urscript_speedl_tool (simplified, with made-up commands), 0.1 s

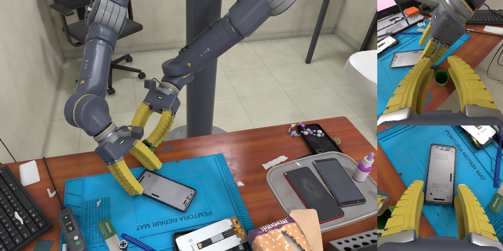R -112 647 498, 58 77 -28, -44 0 -90, 71. L -128 597 598, -41 47 -79, -89 0 46, 35. Camera 669, 0 67 74, 100 0 0

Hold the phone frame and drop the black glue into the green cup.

right: speedl(in_tool([0.000, 0.000, 0.000, 0.00, 0.00, 0.00]), a=5)
right: rq_move(97)
left: speedl(in_tool([0.000, 0.000, 0.000, 0.00, 0.00, 0.00]), a=5)
left: rq_move(165)
